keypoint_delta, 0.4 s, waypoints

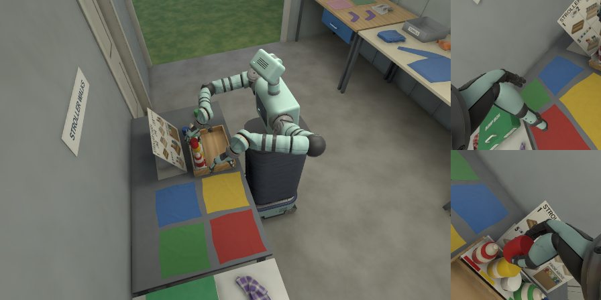R -259 1108 991, 0 100 1, -95 0 -32, 40, tips 14 14 104, 17 66 105, 3 67 105. L -78 959 685, 0 100 0, 97 0 23, 81, tips 13 10 103, 18 -89 104, 3 -90 105. Base. Camera 1356, -5 77 64, 100 7 0

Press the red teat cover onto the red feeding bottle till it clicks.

R509519466485500495513499504t503534489i499478495m501487497 L500500500500500500500500500
